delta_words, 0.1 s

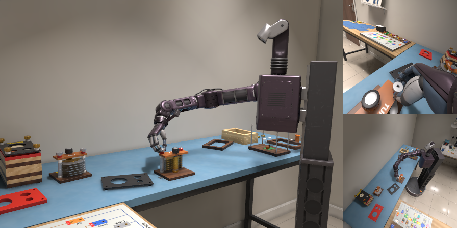R -34 344 1278, 31 91 -28, -68 1 -73, 15, tips 10 26 103, 21 54 105, 4 54 104, -8 34 53, -18 33 48. Base. Camera 455, 0 15 99, 100 -1 0

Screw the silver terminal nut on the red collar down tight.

R left 1 up 2 cw 15 tipleft 1 close 15t511545467i495474487m499476486r500500498l501501499 B500500500
